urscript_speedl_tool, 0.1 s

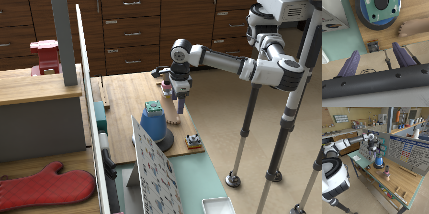R 84 856 1111, 0 100 1, -22 -1 98, 75. Base. Camera 1865, 2 62 79, 100 -3 0

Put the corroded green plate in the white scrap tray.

speedl(in_tool([0.208, 0.072, -0.076, -0.01, 0.00, -0.02]), a=5)
rq_move(81)
set_base([0.000, 0.000, 0.00])
